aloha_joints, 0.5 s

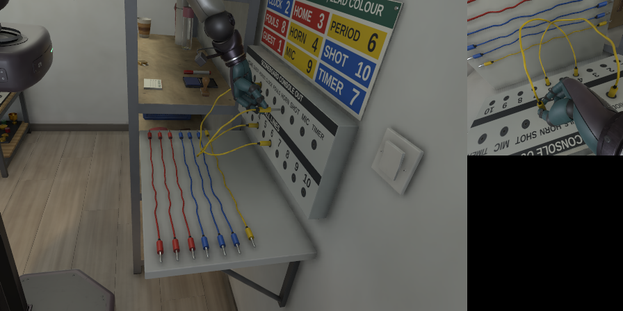R joints -9 51 -3 89 -55 18 -64, 677 -31 273, 64 -67 -39, 0 50 -87, 2, tips 15 35 124, 16 59 125, 7 45 63, -10 43 55, -23 42 51. Torso joints 940. Base. Camera 350 -807 607, 28 81 -51, 96 -25 13
[-0.150, 0.893, -0.050, 1.546, -0.955, 0.319, -1.119, 0.02, 0.015, 0.035, 0.124, 0.016, 0.059, 0.125, 0.007, 0.045, 0.063, -0.010, 0.043, 0.055, -0.023, 0.042, 0.051, 0.940, 0.000, 0.000, 0.000]

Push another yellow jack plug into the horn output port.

[-0.077, 0.938, 0.054, 1.431, -0.895, 0.422, -1.241, 0.00, 0.017, 0.048, 0.119, 0.018, 0.046, 0.120, 0.007, 0.045, 0.063, -0.011, 0.043, 0.055, -0.022, 0.042, 0.051, 0.940, 0.000, 0.000, 0.000]
